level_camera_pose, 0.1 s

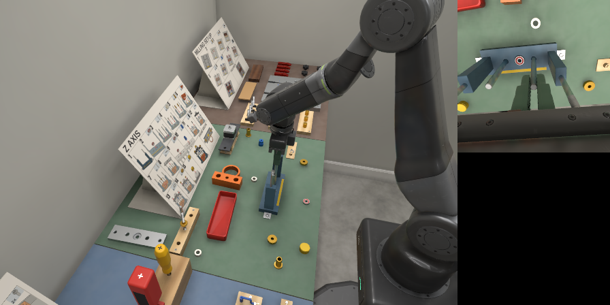R 140 681 713, 0 100 0, 27 0 96, 9. Base. Camera 811, -1 67 74, 100 2 0
R535670428500600500527500596009 B500500500

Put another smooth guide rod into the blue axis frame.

R535672428500600500527500596000
